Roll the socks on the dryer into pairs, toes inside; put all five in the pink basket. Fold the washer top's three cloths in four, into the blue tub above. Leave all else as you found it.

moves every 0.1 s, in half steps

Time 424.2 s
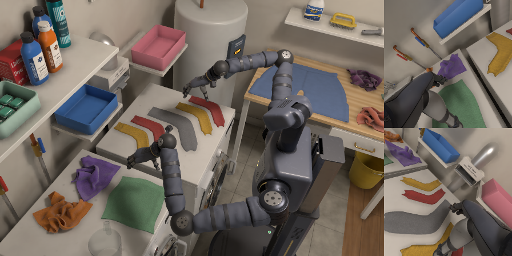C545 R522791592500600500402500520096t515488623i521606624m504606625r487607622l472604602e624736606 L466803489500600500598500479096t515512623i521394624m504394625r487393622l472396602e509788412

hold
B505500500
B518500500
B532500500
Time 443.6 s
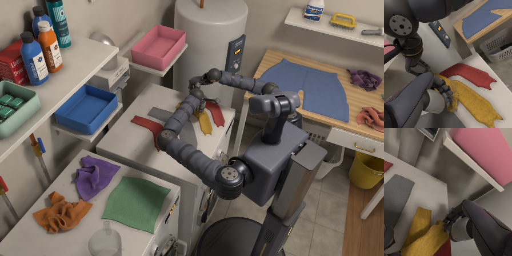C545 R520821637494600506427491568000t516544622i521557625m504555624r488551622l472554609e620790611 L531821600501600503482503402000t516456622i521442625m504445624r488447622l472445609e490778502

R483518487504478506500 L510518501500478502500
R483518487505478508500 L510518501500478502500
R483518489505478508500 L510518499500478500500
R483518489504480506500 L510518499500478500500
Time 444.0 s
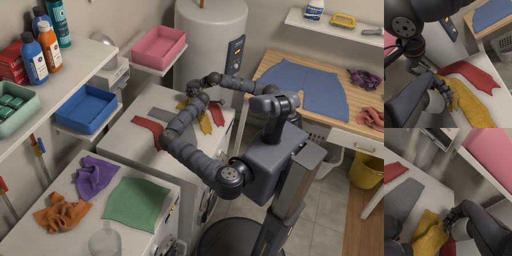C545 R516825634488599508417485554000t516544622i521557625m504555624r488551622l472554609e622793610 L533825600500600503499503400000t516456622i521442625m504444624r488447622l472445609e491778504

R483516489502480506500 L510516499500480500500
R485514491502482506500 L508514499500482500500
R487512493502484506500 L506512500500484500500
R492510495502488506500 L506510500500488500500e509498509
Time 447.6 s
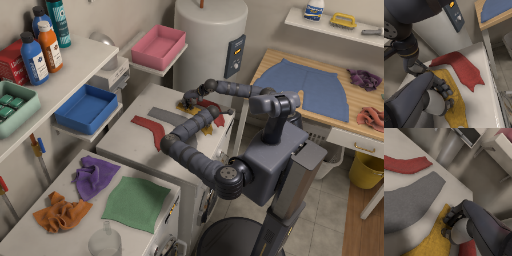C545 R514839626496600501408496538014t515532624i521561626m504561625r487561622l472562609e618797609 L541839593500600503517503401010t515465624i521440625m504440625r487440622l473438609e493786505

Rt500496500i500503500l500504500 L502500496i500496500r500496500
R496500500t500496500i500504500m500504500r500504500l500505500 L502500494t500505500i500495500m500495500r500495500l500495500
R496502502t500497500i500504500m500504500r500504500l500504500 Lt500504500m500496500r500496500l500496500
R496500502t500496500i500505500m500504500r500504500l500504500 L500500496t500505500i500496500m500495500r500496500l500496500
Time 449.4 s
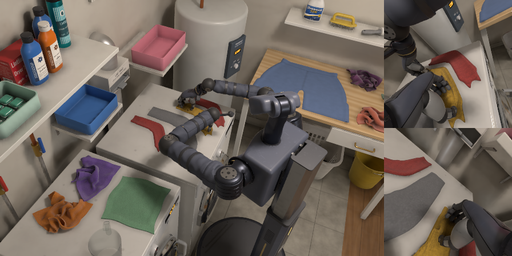C545 R511839628496600501408496538043t515517625i521575625m504575625r488576622l472578609e615796609 L541840590500600503517503401041t515481624i521425625m504424625r487424622l472422609e492785503

R502486502t501500500 L502490496
R502478502502500502500t500501500 L502486496502500500500
R504474500502500504500 L500484496
R504474502 L500482494
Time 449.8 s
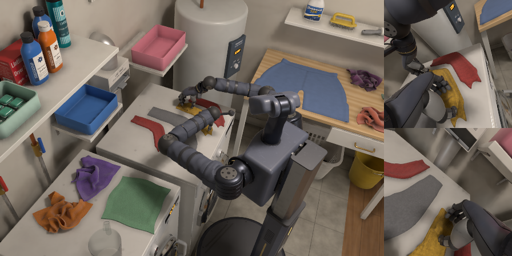C545 R512835628495600502408494538043t515517625i521575625m504575625r488576622l472578609e616795609 L541836590500600504517504402041t515481624i521425625m504424625r487424622l472422609e491784503

R504478504500500504500t500501499 L502482494500500502500
R508482503502500506500 L502484496502500502500
R514488505503498508500 L502486496
R521490508505496510500 L500490494
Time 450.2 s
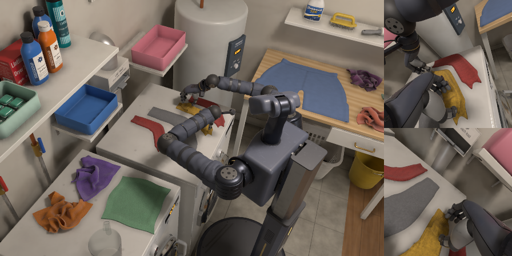C545 R514831629490599504408489537042t515518624i521575625m504575625r488576622l472578609e620794610 L542833588499600505517505402041t515481624i521425625m504424625r487424622l472422609e490783502

R529490512505496512500 L499492492502500500500
R533490514505494514500 L501494490
R537490515505494516500 L503494490
R541492515505494518500 L501494490502500500500
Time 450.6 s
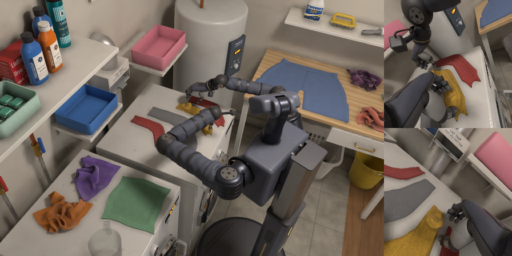C545 R521829633479597508408477533042t515518624i521575625m504575625r488576622l472578609e631794610 L542832586499600506517506402041t515481624i521425625m504424625r487424622l472422609e489782501

R545494515507492518500 L501494490
R545496513505492518500 L501496490
R543496513505492518500 L501496490502500502500
R541498509505492518500 L501496492
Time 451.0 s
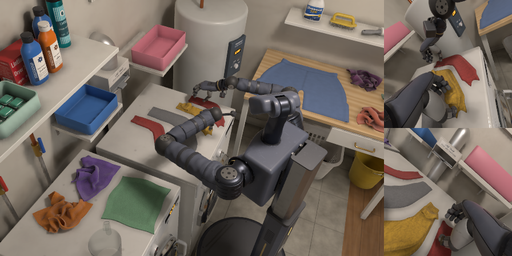C545 R531828636465593511411463526042t515518624i521575625m504575625r488576622l472578609e646793608 L542831584498600508517508402041t515481624i521425625m504424625r487424622l472422609e488782500

R538500505503492518500 L501498492
R538500503503494516500 L502498494
R538502501503494516500 L502498494
R538502497503492518500 L500498496502500500500
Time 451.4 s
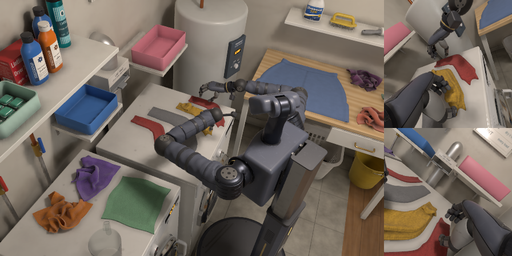C545 R539828636452587511415451520042t515518624i521575625m504575625r488576622l472578609e657791605 L542830583498600508517508402041t515481624i521425625m504424625r487424622l472422609e488782499

R540502497503494518500
R538502499503494516500 L500500500
R536504497503494516500
R536504495503494516500
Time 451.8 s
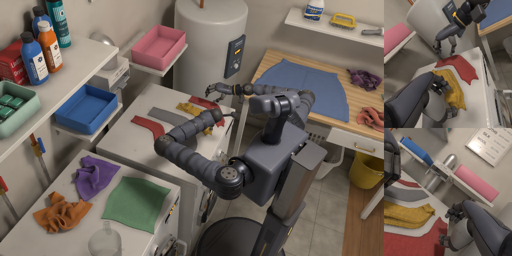C545 R547828636441580511421440515042t515518624i521575625m504575625r488576622l472578609e666791600 L542830583498600509517509402041t515481624i521425625m504424625r487424622l472422609e487782499

R536504495503494516500
R534504495503494516500
R532504496503496514500
R526502498503496510500e516546467
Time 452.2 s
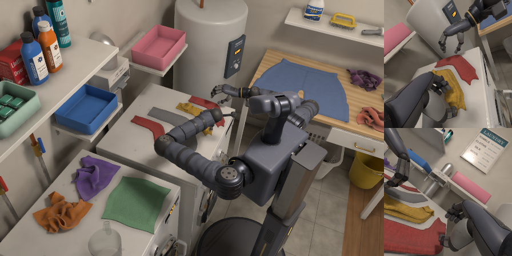C545 R554828635432573510428432511042t515518624i521575625m504575625r488576622l472578609e672801592 L542830583498600509517509402041t515481624i521425625m504424625r487424622l472422609e487782499

R520502499501496508500
R512502499500498506500
hold
hold
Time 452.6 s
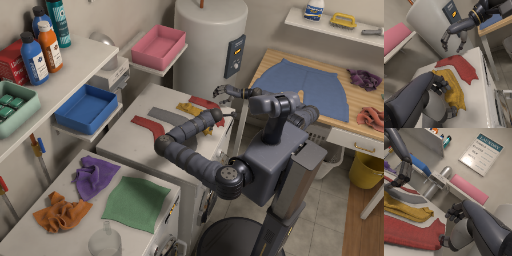C545 R556828635430570510430429509042t515518624i521575625m504575625r488576622l472578609e673807588 L542830583498600509517509402041t515481624i521425625m504424625r487424622l472422609e487782499

R500500500
R498500500
L498500498 B500500498
R496500498 L496500498500498500500 B500500496
R494498496 L496500496 B500500493
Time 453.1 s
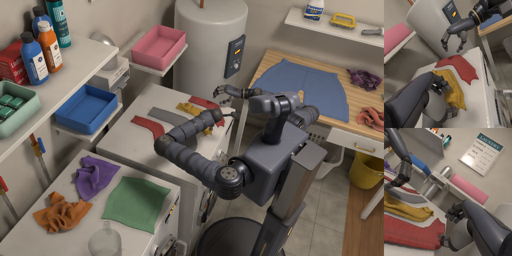C545 R556829635430571510430429510042t515518624i521575625m504575625r488576622l472578609e674807588 L542830583498600509517509402041t515481624i521425625m504424625r487424622l472422609e487782499

R492498497500498500500 L494500496 B500500491
R488500497500496500500 L492500495500498500500 B500500490
R482502495500496500500 L489500493500496500500 B500500489
R477498494500496500500 L485500491500496500500e491492491 B500500487
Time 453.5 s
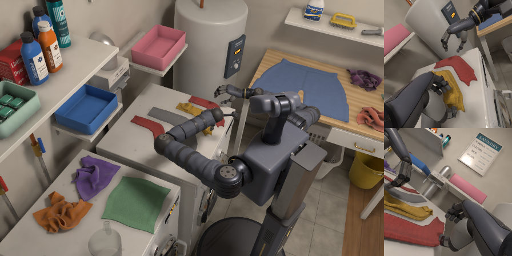C545 R558829636430571510430429510042t515518624i521575625m504575625r488576622l472578609e675808587 L544830584498600509516509402041t515481624i521425625m504424625r487424622l472422609e487782502

R475498492500496500500 L483500491500496500500 B500500485
R473500492500496500500 L481498489500494500500 B500500483
R469500492500494500500 L479500488500494500500 B500500482
R463500491500494500500 L477500488500494500500 B500500481
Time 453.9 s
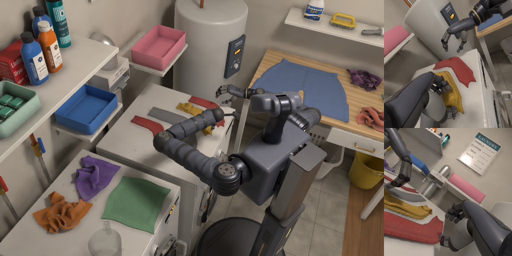C545 R560828636430571511430429511042t515518624i521575625m504575625r488576622l472578609e676809586 L545830585498600509514509401041t515481624i521425625m504424625r487424622l472422609e486781505

R459500489500494500500 L473500486498492500500 B500500480
R459498489500492500500 L471500484498492500500 B500500479
R457498489500492500500 L471500484500492500500 B500500478
R455500487500492500500 L471500482500492500500 B500500477
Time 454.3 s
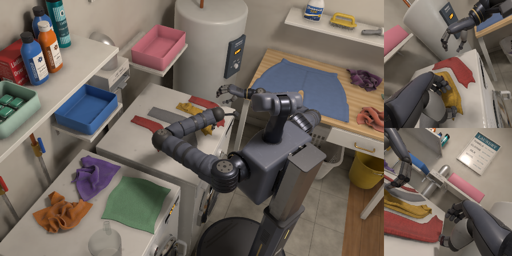C545 R561828636430571512430429512042t515518624i521575625m504575625r488576622l472578609e676811585 L546830585499600509514509401041t515481624i521425625m504424625r487424622l472422609e484782508

R453500487500492500500 L467500482500492500500 B500500477
R451500488500490500500e463506521 L467500482500492500500 B500500477
R449500488500490500500 L465500483500490500500e480492477 B500500477
R449498488500492500500 L464498481500490500500 B500500476
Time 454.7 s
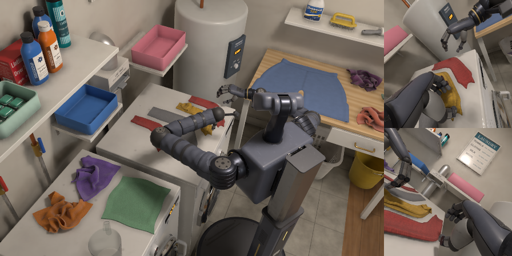C545 R562829637430571512430429512042t515518624i521575625m504575625r488576622l472578609e676813584 L546830585499600509514509401041t515481624i521425625m504424625r487424622l472422609e482781511

R449498486500492500500 L466498480500492500500 B500500477
R449498486500490500500 L466500480500492500500 B500500477
R449500488500490500500 L465500483500490500500 B500500478
R451500488500492500500 L467500482500490500500 B500500478
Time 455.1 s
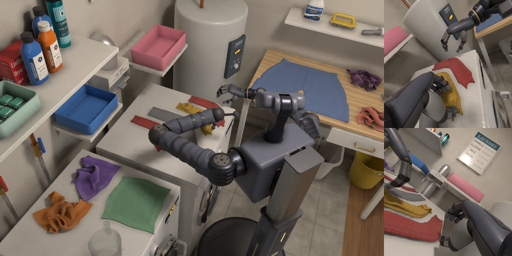C545 R561829636430571512430430512042t515518624i521575625m504575625r488576622l472578609e674816582 L546830585499600509514509401041t515481624i521425625m504424625r487424622l472422609e480781514

R451500488500492500500 L469500482500492500500 B500500479
R453500487500492500500e463502517 L469500482498492500500 B500500480
R453498487500492502500e465500517 L469500482498492500500 B500500482
R457500489502492500500e467504512 L471500484500492500500 B500500483
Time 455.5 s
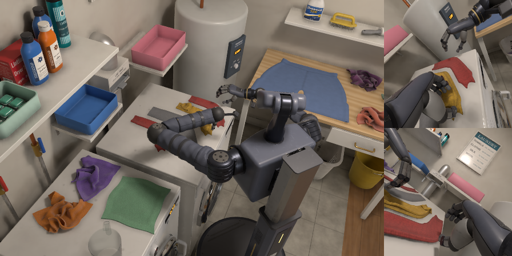C545 R561828636430571512430429512042t515518624i521575625m504575625r488576622l472578609e673816582 L546830585499600508514508401041t515481624i521425625m504424625r487424622l472422609e478781516

R459500489500492500500e467504510 L471500486500492500500 B500500484
R463498491500494500500 L475500486500492500500 B500500485
R465500491500494500500 L477500488500494500500 B500500487
R467500490500494500500 L477500488500494500500 B500500489
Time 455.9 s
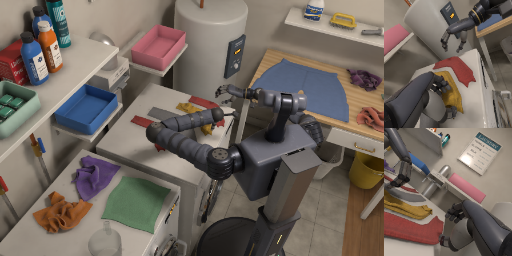C545 R559829636430571511430429511042t515518624i521575625m504575625r488576622l472578609e671817581 L545830584499600509515509401041t515481624i521425625m504424625r487424622l472422609e477781518

R471498492500494500500 L481500489500494500500 B500500491
R475500494500496500500 L483500491 B500500493
R479500494500496500500 L485500493500498500500e491492489 B500500494
R484500495 L489500493500496500500
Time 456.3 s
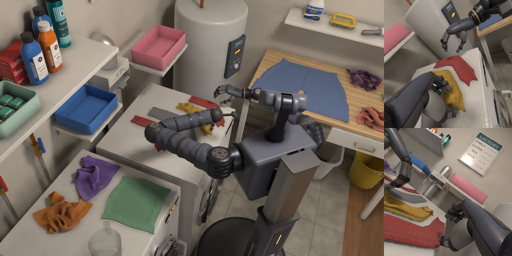C545 R557829635430571510430429510042t515518624i521575625m504575625r488576622l472578609e668818580 L543830584499600509516509402041t515481624i521425625m504424625r487424622l472422609e475781517

R488500497500498500500 L492498495 B500500498
R490500497 L494500496
R494498496 L496500496
R496498498500498500500 L498500496500498500500
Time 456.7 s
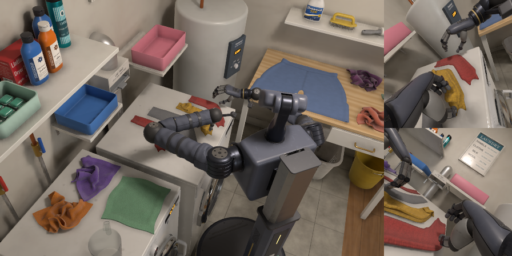C545 R556829635430571509430429510042t515518624i521575625m504575625r488576622l472578609e667818581 L542830583499600509517509402041t515481624i521425625m504424625r487424622l472422609e474781517

R498500500
hold
L498500500
hold
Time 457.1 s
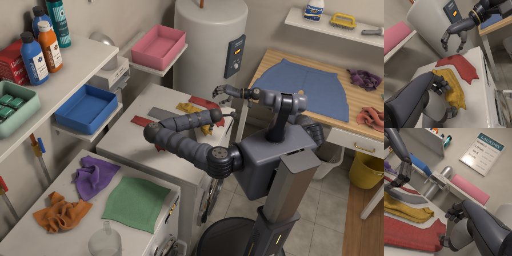C545 R555829635430571509430429509042t515518624i521575625m504575625r488576622l472578609e666818581 L542830583499600509518509402041t515481624i521425625m504424625r487424622l472422609e474781516

hold
L500504502t500499500i500501500m500502500r500502500l500502500
L500508504502500500500t500496500m500501500r500504500l500504500
L501514508504502502500t500497500i500502500m500502500l500503500
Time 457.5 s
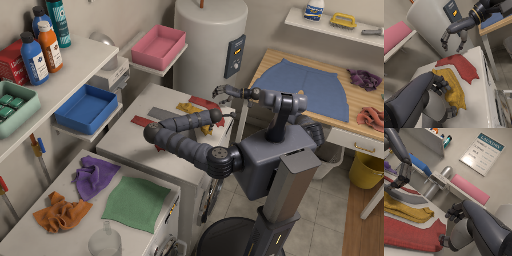C545 R555829635430571509430429509042t515518624i521575625m504575625r488576622l472578609e666818581 L542831583499600509518509402039t515480624i521425625m504426625r487426622l472424609e474781516

L499516510504502502500i500501500m500500501r500504500l500503500
L501516508504502500500t501493499i500504500m500502500r500502500
L501518508504502500500t500497500m500505500r500503500l500504500
L500516506t500498501i500504501
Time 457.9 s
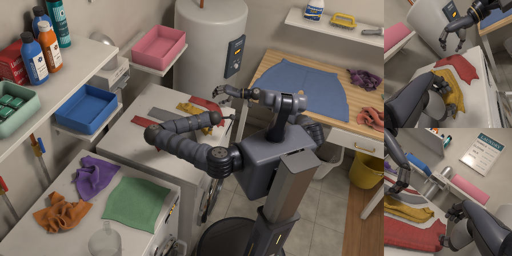C545 R555829635430571509430429509042t515518624i521575625m504575625r488576622l472578609e666818581 L542835585498599512516512402031t515475623i521429625m504428625r487430622l472427609e475784516

L500514504502500502500t500501500i500500501m500501500
L500512502t500493499i500503500m500501500
L500510500t500498500
L500510500t500493499i500506499m500503500
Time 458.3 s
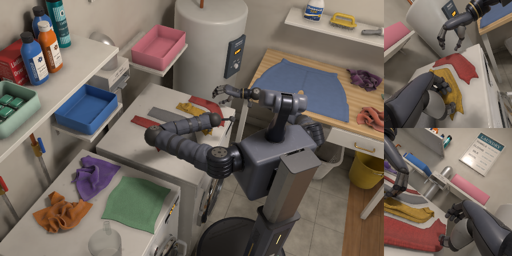C545 R555829635430571509430429509042t515518624i521575625m504575625r488576622l472578609e666818581 L542838586498599513516513402025t515471623i521432625m504430625r487431622l472429609e475786516

L500510500t500503501i500499500m500501500
L500508500i500499500
L500506500
L500506500
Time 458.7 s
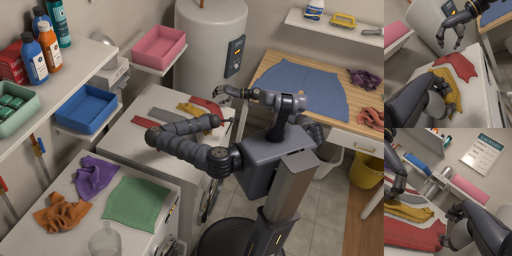C545 R555829635430571509430429509042t515518624i521575625m504575625r488576622l472578609e666818581 L541839586498599513516513402026t515473624i521432625m504432625r487431622l472429609e475787516

Lt500502500
L500504498
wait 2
Lt500503501
Lt500504501
Lt500501500r500505500l500504500
L500504502504500500500t500495499i500503499m500502499r500506500l500506500
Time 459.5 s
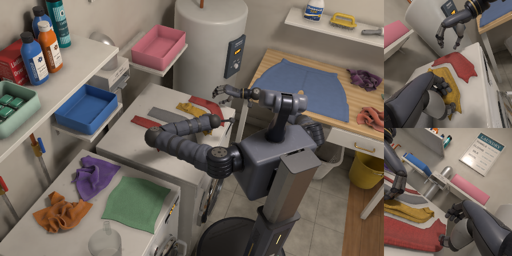C545 R555829635430571509430429509042t515518624i521575625m504575625r488576622l472578609e666818581 L542840586498599514516514402026t515473624i521432625m504432625r487434622l472431609e475787516

L500504502506500502500t501490498i500506499m500503499
L498502502506500502500t501487497i500507498m500504499
L498502504506500500500r500501500
L498500504506500500500t500494498i500504499m500503499r500502500l501502500
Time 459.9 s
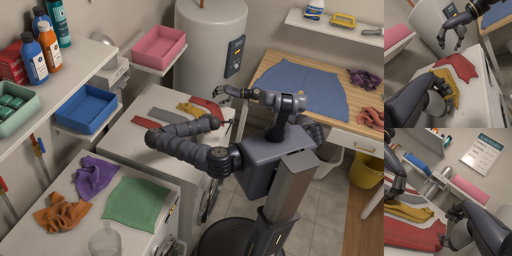C545 R555829635430571509430429509042t515518624i521575625m504575625r488576622l472578609e666818581 L541840587497598518516518403008t516461621i521439623m504436624r487437622l472435609e475788515

L500500502506500502500m500502500
L500500502506500502500t500498500i500502500m500502500r500502500l500502500
L500500504508500501500t500498500i500502500r500502500l500502500
L498500502508500501500m500502500r500502500
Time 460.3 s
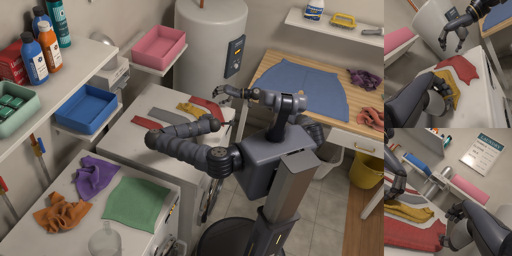C545 R555829635430571509430429509042t515518624i521575625m504575625r488576622l472578609e666818581 L541840588496597523515524404004t516458621i521442623m504438624r487440622l472438609e475790515

L498500502506500502500t500497500i500502500m500502500r500502500l500502500e498498498
Li500503500m500502500r500502500l500502500
Lm500502500r500502500
Lt501496499i500504499m500503500r500503500l500502500
Ll500502500
Li499504499r500502500l500502500
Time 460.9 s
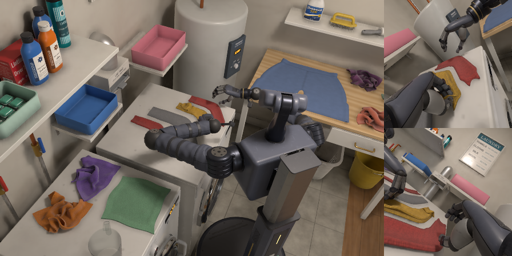C545 R555829635430571509430429509042t515518624i521575625m504575625r488576622l472578609e666818581 L541840588496597525515526405000t516457622i521443624m504441624r487444622l472441609e475789515

Lt500495499m500502500l500502500
Li499505499r500501500
Lt501494498m500502499r500501500
Li500506498m500503499r500502500l500502500
hold
hold
Li500506498
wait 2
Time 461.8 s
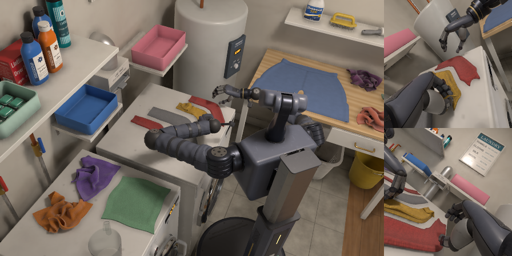C545 R555829635430571509430429509042t515518624i521575625m504575625r488576622l472578609e666818581 L541840588496597525515526405000t516457622i521443625m504443624r487446622l472445609e475789515

L500498500494500498500
L500496502488500497500
L500494506482500497500
L501492508476500496500
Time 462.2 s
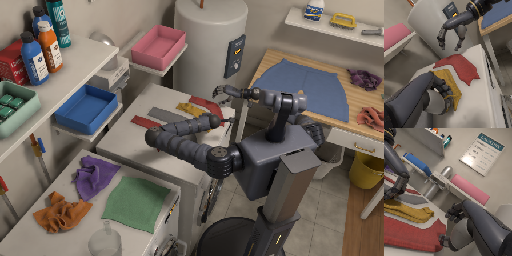C545 R555829635430571509430429509042t515518624i521575625m504575625r488576622l472578609e666818581 L541839589498599514516515402000t516458622i521443625m504443624r487446622l472445609e476787516

L499492508470500496500
L499490508468500496500
L499490508467500494500t501493497
L499490508466500495500e516474525
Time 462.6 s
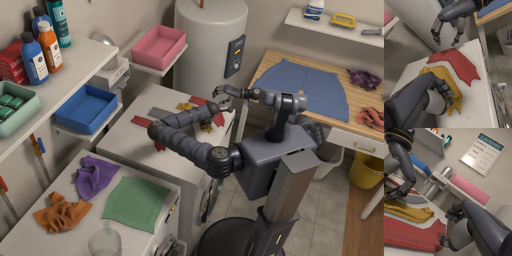C545 R555829635430571509430429509042t515518624i521575625m504575625r488576622l472578609e666818581 L541838590502599489516489402000t516458622i521443624m504443624r487446622l472445609e478782521

L499492508466500495500e520474529
L499492508467500494500
L499492508472500496500
L500492506476500496500
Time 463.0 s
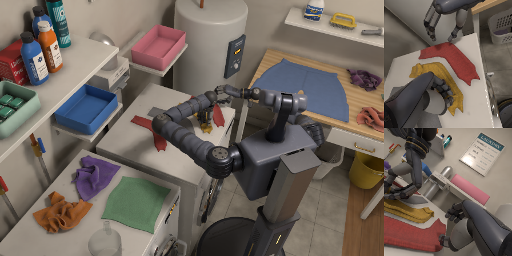C545 R555829635430571509430429509042t515518624i521575625m504575625r488576622l472578609e666818581 L541835591505594466515466407000t516458622i521443624m504443624r487446622l472445609e482778527

L500496504482500497500
L498498502486500499500
L498498502
hold
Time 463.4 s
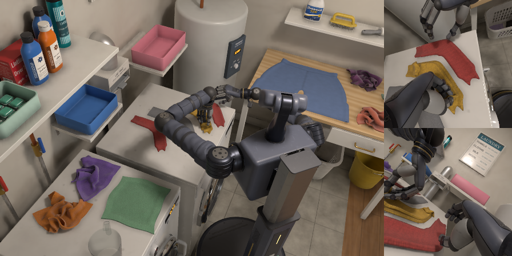C545 R555829635430571509430429509042t515518624i521575625m504575625r488576622l472578609e666818581 L541835591506591458514458411000t516458622i521443624m504443624r487446622l472445609e485778530

hold
L500500498
hold
L500500500504500500500
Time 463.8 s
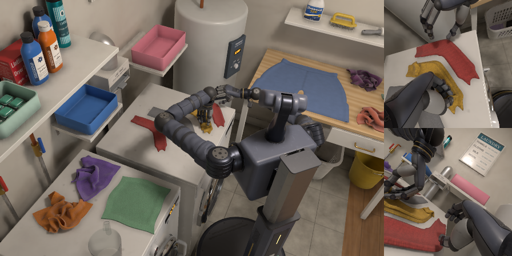C545 R555829635430571509430429509042t515518624i521575625m504575625r488576622l472578609e666818581 L541835591506591459515458410000t516458622i521443624m504443624r487446622l472445609e485778530

L500500500508500499500t500493498
L498500500510500501500t500497499i500504499m500501500r500499500l500498500
L498500500514500503500t499505501i500498500m500497501r500494500l500494500
L500500500516500503500t499510502i500495501m500495501r500491500l500494500
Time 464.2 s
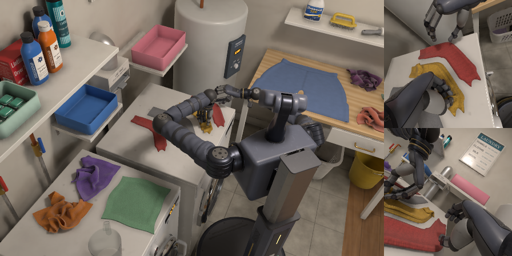C545 R555829635430571509430429509042t515518624i521575625m504575625r488576622l472578609e666818581 L540835591505594467515467407002t515460622i521443624m504442625r487443622l472441609e483778528

L500500500518500503500t499511502i500494501m500494501r500492500l500493500
L500500500518500503500t500510502i500494501m500494501r500493500l500493500
L498502498518500503500m500496500
L498502498516500503500t500505500i500495500m500495500r500495500l500494500
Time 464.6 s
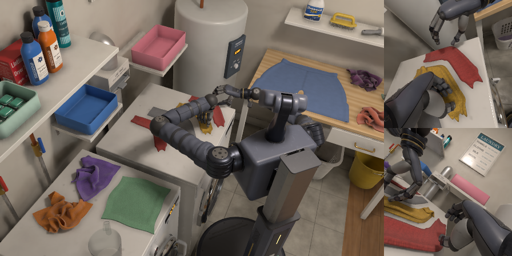C545 R555829635430571509430429509042t515518624i521575625m504575625r488576622l472578609e666818581 L540835592503598481515481403020t515471625i521436626m504435625r487435622l472433609e481779525

L500502500516500503500t500502500i500498500m500498500r500498500l500497500
L500502500516500503500t500504500i500495500m500496500r500496500l500495500
L500502498514500503500i500497500l500497500e491498491
L500502496514500501500t500505500i500495500m500495500r500495500l500495500
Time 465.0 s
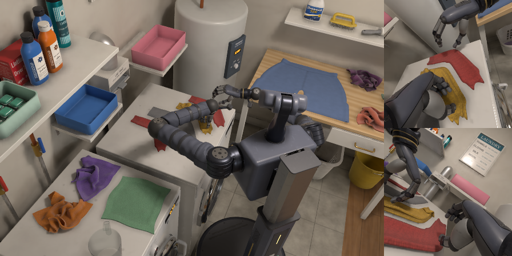C545 R555829635430571509430429509042t515518624i521575625m504575625r488576622l472578609e666818581 L540836592501600493516493402029t515475625i521431626m504431625r487430622l472428609e479779523

L500502496514500501500t500503500i500498500m500498500r500498500l500498500
L500504496514500503500t500505500i500495500m500495500r500496500l500495500
L500504496514500503500t500503500i500498500m500498500l500498500
L500506498512500501500t500505500i500495500m500495500r500495500l500495500
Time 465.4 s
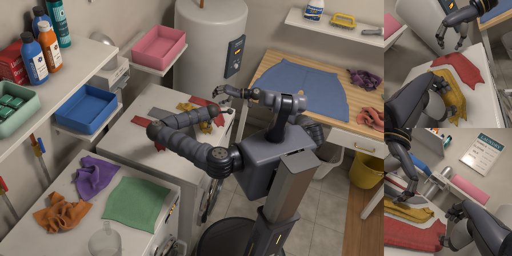C545 R555829635430571509430429509042t515518624i521575625m504575625r488576622l472578609e666818581 L540837592499600504516504401038t515479625i521427626m504427626r487426622l472424609e477781520

L500506498510500501500t500503500i500498500m500498500r500497500l501498500
L500504498508500501500t500505500i500495500m500495500r500495500l501495500
L500504498
L500506500502500500500
